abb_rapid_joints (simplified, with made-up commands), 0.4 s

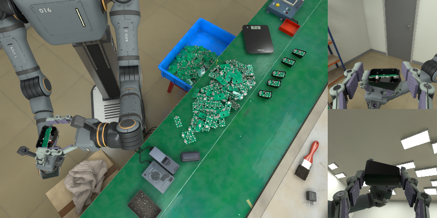R joints 36 -6 47 151 -104 -120, 550 -69 487, -17 38 91, 91 -29 29, 66. L joints 50 -5 78 86 -103 123, 550 -38 545, -19 -97 -14, -98 20 -6, 72. Torso joints 809. Camera 763 239 1135, -37 7 -93, 17 99 1
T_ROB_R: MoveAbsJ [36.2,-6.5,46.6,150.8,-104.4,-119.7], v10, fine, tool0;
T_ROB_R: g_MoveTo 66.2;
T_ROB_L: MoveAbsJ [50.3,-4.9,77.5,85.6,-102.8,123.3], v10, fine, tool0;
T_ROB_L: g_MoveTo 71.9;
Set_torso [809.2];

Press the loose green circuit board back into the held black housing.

T_ROB_R: MoveAbsJ [36.3,-6.5,46.5,150.8,-104.5,-119.6], v10, fine, tool0;
T_ROB_R: g_MoveTo 56.0;
T_ROB_L: MoveAbsJ [52.1,-6.0,80.2,78.9,-106.0,125.1], v80, fine, tool0;
